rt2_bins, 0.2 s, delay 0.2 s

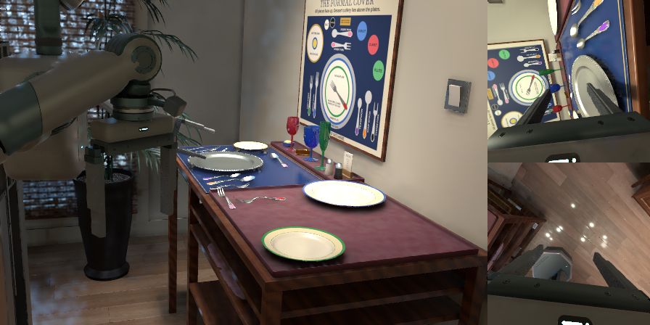R 274 -550 222, 0 0 -100, -77 -64 0, 128. L 504 500 104, 96 1 -30, -30 0 -96, 91. Base. Camera 305 -1358 532, 17 95 -26, 98 -17 4

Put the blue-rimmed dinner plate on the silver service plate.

0 128 128 128 128 128 128 0 161 98 130 127 128 119 74 128 128 128
